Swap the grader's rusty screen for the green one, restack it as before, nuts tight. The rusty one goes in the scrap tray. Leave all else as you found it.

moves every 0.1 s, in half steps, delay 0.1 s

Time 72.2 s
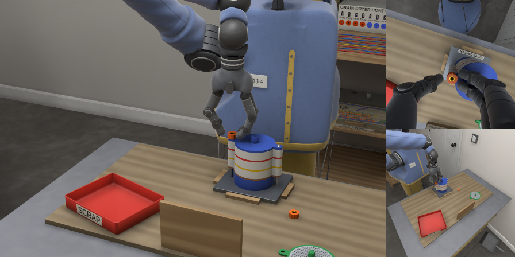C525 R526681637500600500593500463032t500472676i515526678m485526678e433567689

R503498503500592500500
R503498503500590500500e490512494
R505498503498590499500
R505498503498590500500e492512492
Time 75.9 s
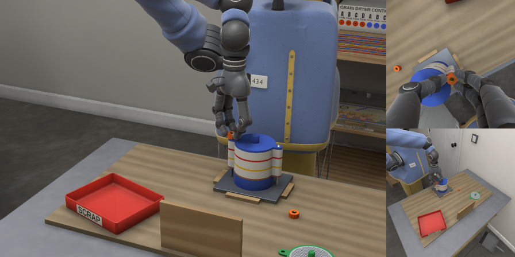C525 R527681636500600500441500580014t500481676i515517678m485517678e439559694

R503496503500404502500e506488509
R503498503500404502500
R503498503500404500500e506490509
R503496503500406500500
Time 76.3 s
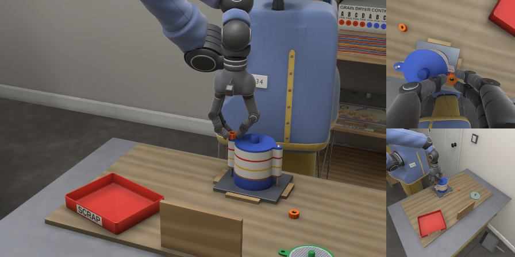C525 R527681637500600501401500511014t500481676i515517678m485517678e442555697

R501498504500406500500e504490509
R501498504500404500500
R501498504500406500500e504492509
R500498502500406500500
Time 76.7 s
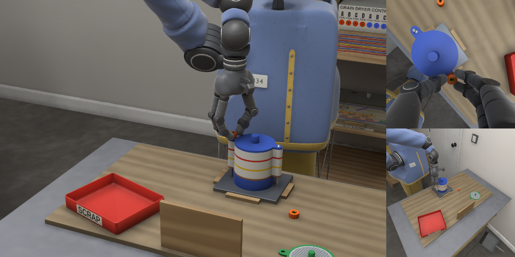C525 R527681637500600501419501442014t500481676i515517678m485517678e443553699

R500498502499404502500e507490511
R500498502499404502500
R500498502500418500500e506492509
R500498502502454500500
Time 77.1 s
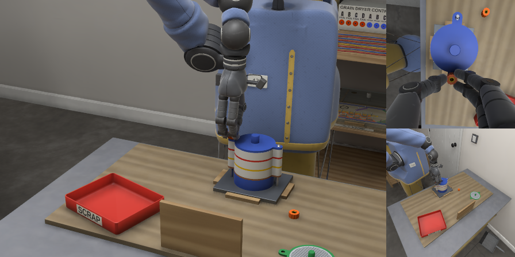C525 R527681638500600500474500403014t500481676i515517678m485517678e446550701

R502498501500486500500
Rm500491496
Rt500513495
Rt500509497i500493498m500494498
R502498501500502500500t500502500i500498500m500498500e487512491
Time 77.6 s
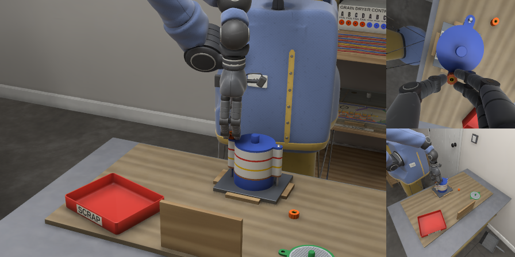C525 R527681638500600500481500402014t500481676i515517678m485517678e446550702

R502500501500504500500t500499500i500501500m500501500e482520484
R502500501500508500500t500498500i500502500m500502500e479524482
R502500501500514500500t500497500i500504500m500503500e482522484
R502496501500524500500t500495500i500506500m500506500
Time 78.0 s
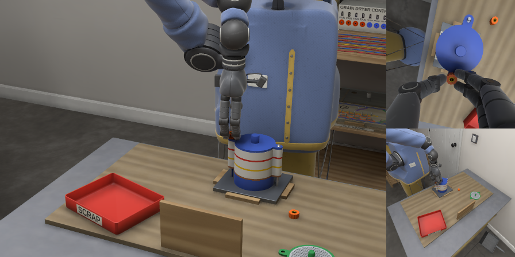C525 R527681638500600500477500403017t500479677i515518678m485519678e443553699

R504494501500540500500t500493500i500508500m500507500
R504494501500566500500t500495500m500505500
R504496501500586500500t500498500i500503500e492512492
R502498500498594500500
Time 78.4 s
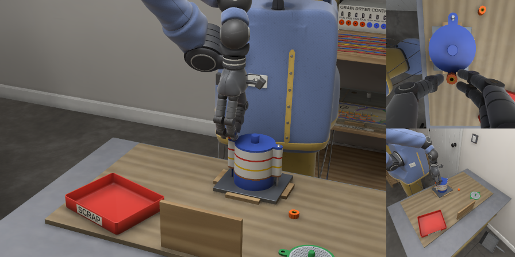C525 R527681637500600500440501420031t500472677i515526678m485526678e441556697

R502498500498596500500
R504498499500596500500e489514488
R504498499500596500500
R504498499500594500500e490512492
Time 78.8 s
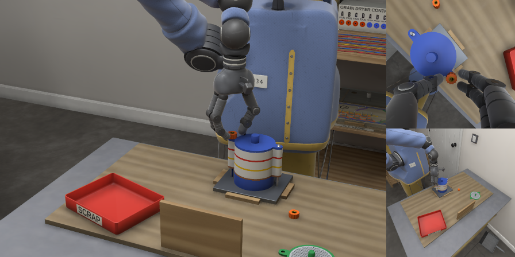C525 R527681637500600500402500481031t500473677i515526678m485526678e439558695

R502498500500596500500
R502496501500596500500e487514491
R502498500500596500500
R500498500498594500500e488512493
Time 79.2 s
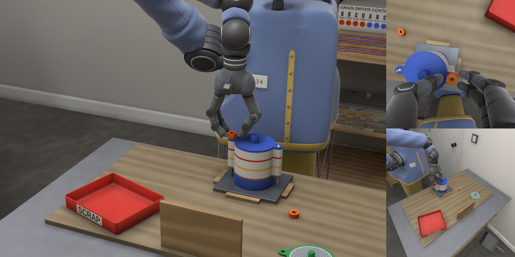C525 R527680637500600500414500551031t500473677i515526678m485526678e437561693

R500498500498596500500
R502498501500598500500e488514493
R500498502500596498500
R500498502500596500500e488512495
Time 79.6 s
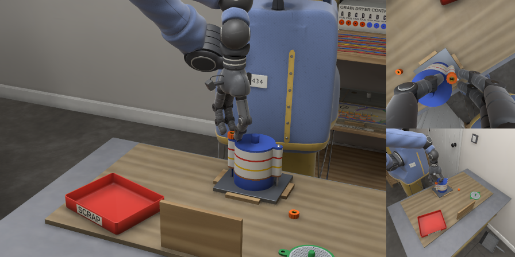C525 R527681636500600500463500593031t500473677i515526678m485526678e436563691

R500498502500596500500
R502498501500596500500e490512492
R500498502500594500500
R501498504500592500500e497498505
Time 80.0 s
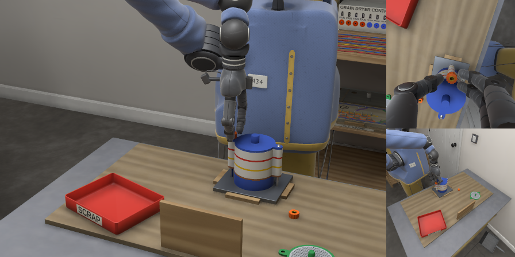C525 R527681636500600500543500590031t500473677i515526678m485526678e434566689

R501498504500588500500
R501496504500588500500e494506499
R500498502500590500500
R503498503500592500500e490512494
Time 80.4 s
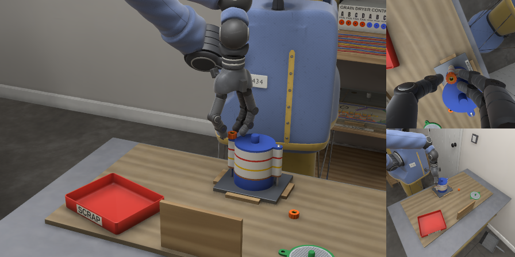C525 R526680637500600500591500542031t500473677i515526678m485526678e434566690

R503498503500592498500
R503498503498592500500e488512495
R501498504500590500500
R505498503500592500500e492510494
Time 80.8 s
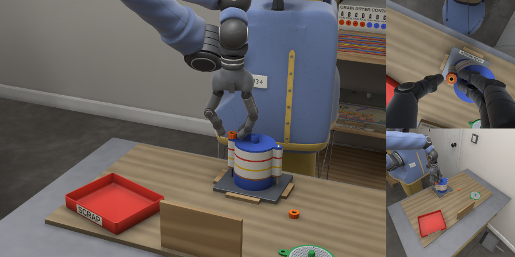C525 R526681637500600500596500473031t500473677i515526678m485526678e432568688

R502498501500592500500
R503498503500592500500e490512494
R503498503500592498500
R505496503498590499500e493510496
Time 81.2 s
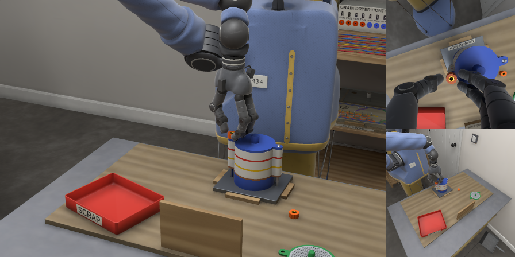C525 R526681637500600500556501417031t500473677i515526678m485526678e431570687

R504500501500572500500
R504502501500542500500
R502504501500520500500
hold
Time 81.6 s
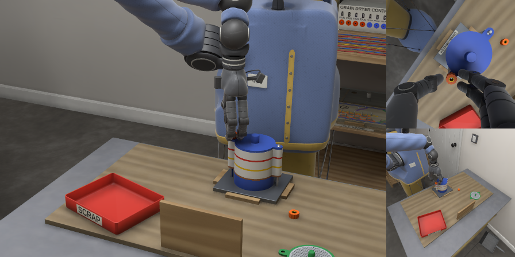C525 R527681637500600500516500401031t500473677i515526678m485526678e431571686

hold
R502496501
Rt500502500i500499500m500498500
Rt500506500i500495500m500495500
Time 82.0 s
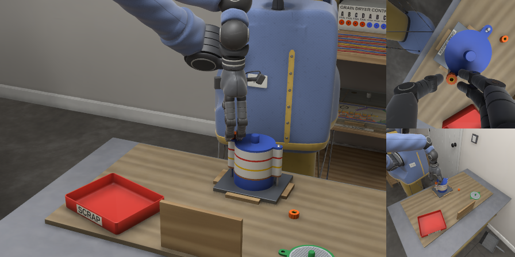C525 R527681638500600500513500401031t500473677i515526678m485526678e431572686

R502498501500498500500m500495500
R500498502500496500500t500506500i500495500m500495500
R500498502500496500500t500506500i500495500m500495500
R502498501500492500500t500506500i500495500m500495500
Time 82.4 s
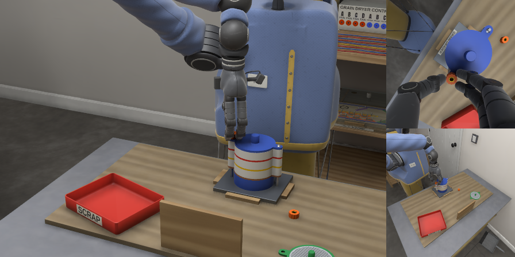C525 R527681638500600500515500401019t500479677i515521678m485520678e430572686

R502498501498486500500t500500499i500495500m500495500
R502498501498468500500t500503498i500499499m500498499e501496506
R502498501500448502500t500509496i500495498m500495498
R502498501500430502500t500515494i500492496m500492496e501496506
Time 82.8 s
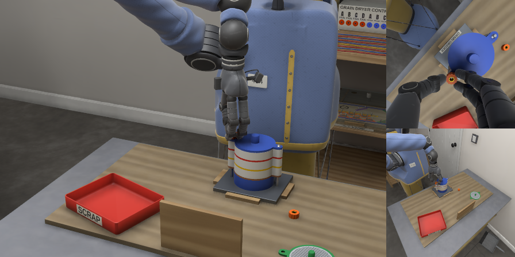C525 R527681638500600500539500408016t500480677i515519678m485518678e431571686

R502498500500414500500t500517494i500489496m500489496
R500496500500408500500t500516494e500494508
R502496500500404502500
R504496499500404502500e503492505
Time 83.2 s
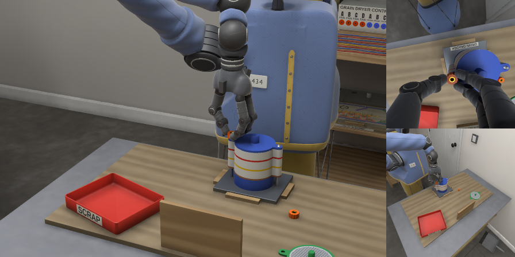C525 R526681637500600500589500454014t500482676i515519678m485518678e432569688

R504496499500406500500
R504496501500404500500e502492508
R504496501500406502500
R504496501500404502500e506490507
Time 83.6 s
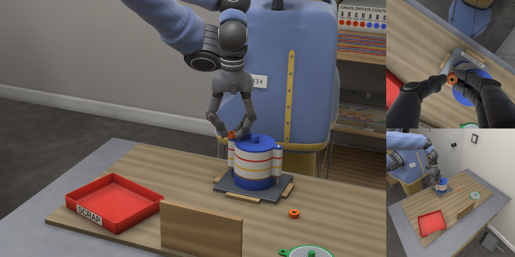C525 R526681637500600500597500524014t500482676i515518678m485518678e433567689

R504496501500406500500
R504496501500404500500e504492507
R504498501500406502500
R505496503499406502500e506490507
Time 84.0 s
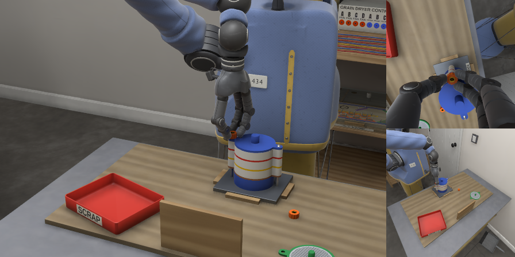C525 R526681636500600500556500583014t500482676i515518678m485517678e435564690

R505496503500406500500
R503498503500404500500e504492509
R503496503500404502500
R503496503500404502500e506490507
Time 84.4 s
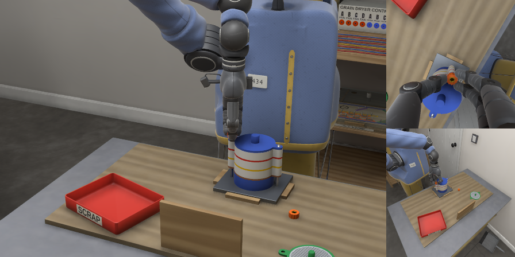C525 R527681636500600500487500599014t500481677i515518678m485517678e437562692

R503498503500404500500
R503498503500406500500e502490510
R503496503500406502500
R503496503500404502500e506490509
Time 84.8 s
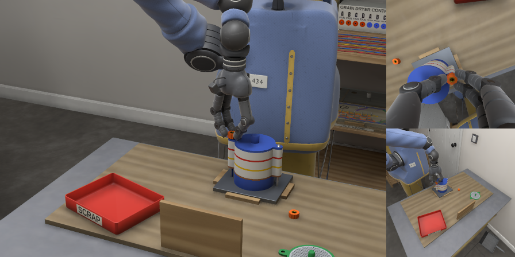C525 R527681637500600500424500565014t500482677i515518678m485517678e439559694

R501498504500406500500
R501498504500406500500e503490512
R501496504500404500500
R501496504500404500500e504490509
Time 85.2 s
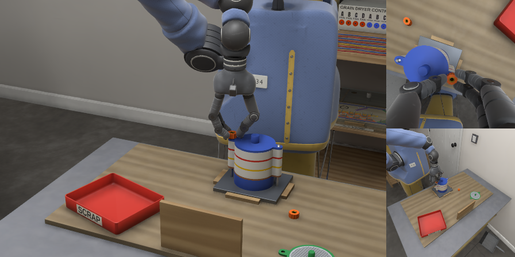C525 R528681637500600500400500507014t500482677i515518678m485517678e440557695

R500498502500404500500
R500498502499406502500e507490511
R500496502499406502500
R500496502500404500500e505490511
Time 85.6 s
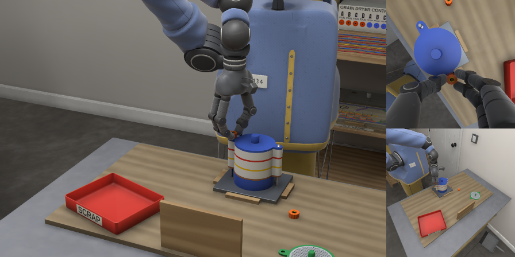C525 R527681637500600500421500439014t500482677i515518678m485517678e442555698

R500498502500404500500
R500498502500408500500
R500496500500442502500e506494507
hold
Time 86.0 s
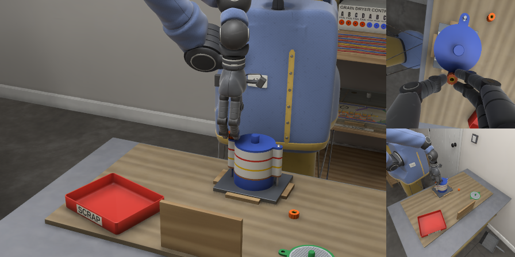C525 R527681638500600500479500402014t500481677i515518678m485517678e444552700

R502498501500496500500
hold
hold
R504498501500502500500t500512496i500492497m500492497
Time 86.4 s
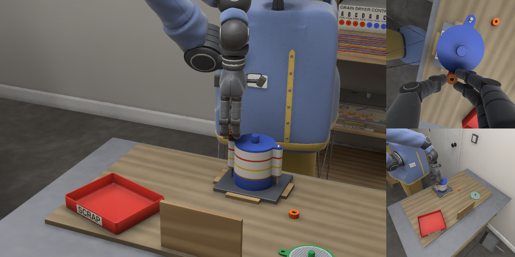C525 R527681638500600500481500402014t500482677i515518678m485517678e444552700

R504498501500504500500t500504499i500497499m500497499
R502498501500508500500t500499500i500501500m500501500
R502498501500512500500t500498500i500502500m500502500
R502496501498522500500t500497500i500503500m500503500
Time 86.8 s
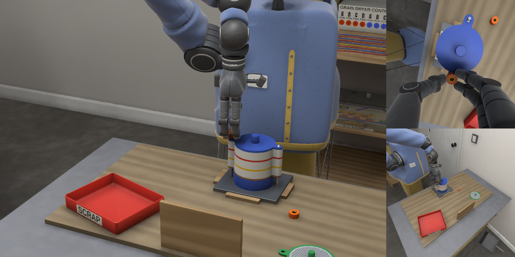C525 R527681638500600500476501403017t500480677i515519678m485519678e443552700

R504494501498536500500t500496500i500504500m500504500
R504494501500560500500t500493499i500507500m500507500e496506493
R504496499500582500500i500505500
R504498499500592500500t500497500i500503500e489512490
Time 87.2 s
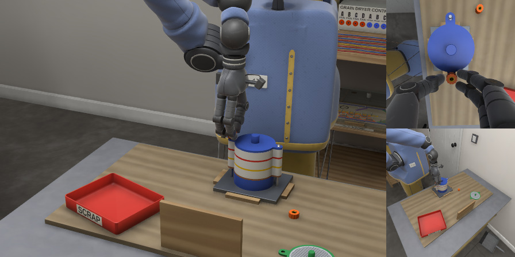C525 R527680637500600500437500423030t500473676i515525678m485525678e443553699

R502500501500594500500m500501500
R502498501500596500500e487514489
R504498499500596500500
R504498499498596500500e487514491
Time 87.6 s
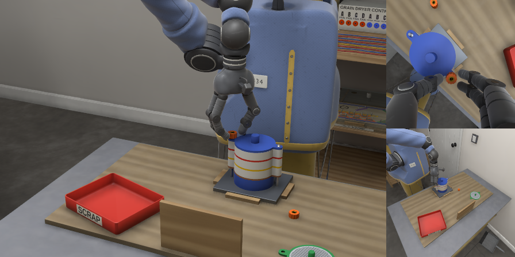C525 R527681637500600501401500485031t500473677i515526678m485526678e441556696

R502498500498596500500
R502496500500596498500e488514493
R502498500500596498500
R500498500500596500500e489514490
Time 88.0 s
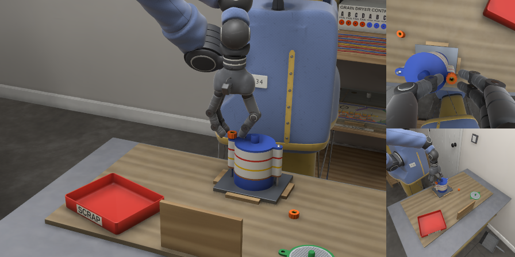C525 R527680637500600500412500547031t500473677i515526678m485526678e439558695

R500498500500596500500
R502498501500596500500e490512492
R500498502500596500500
R500498502500594500500
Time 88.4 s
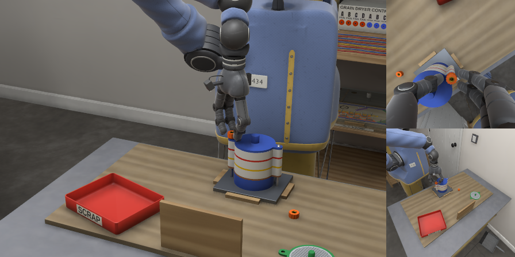C525 R527681636500600500475500597031t500473677i515526678m485526678e437561693

R500498502500596500500e488514493
R500498502500596500500
R500498502500596500500e490512494
R500498502500594500500
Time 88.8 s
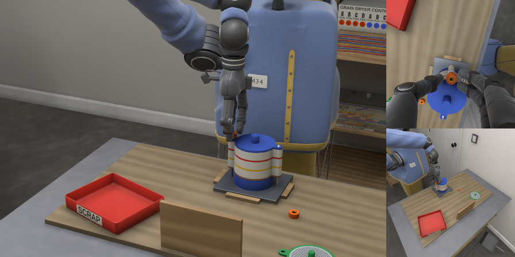C525 R526681636500600500546500589031t500473677i515526678m485526678e435564691

R501496504498594500500e490512494
R501498504500590500500
R503498503500592500500e490512494
R502498501500592500500
